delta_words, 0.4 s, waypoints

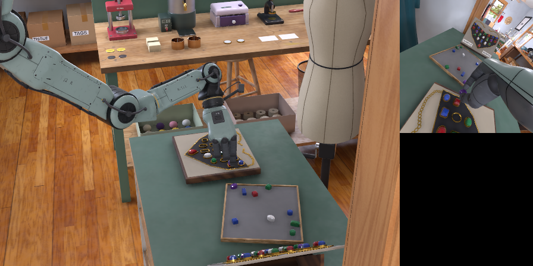R 66 925 1464, 13 99 -1, 13 -2 -99, 2, tips 19 41 148, 21 71 150, 8 53 84, -13 49 75. Camera 993, -1 49 87, 100 3 0

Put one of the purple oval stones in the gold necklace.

R left 20 down 5 away 53 cw 1 close 2t500501500i500498499m500500500r500500500
